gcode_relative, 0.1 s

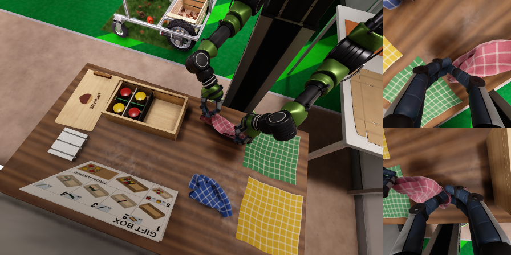R 374 -186 134, 32 17 -93, -8 -98 -21, 0, tips 0 -5 146, 12 4 147, -12 7 147. L 436 -32 114, 17 -11 -98, -72 -70 -4, 0, tips 0 4 145, 12 -1 147, -12 -6 146. Base. Camera 777 -179 813, -41 -8 -91, -34 94 7

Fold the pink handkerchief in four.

T1 G91 G1 X2.4 Y0.0 Z7.4 A-0.2 B-0.4 C-0.5 S0.0
T2 G91 G1 X0.3 Y2.9 Z8.2 A-0.8 B-1.2 C0.4 S0.0
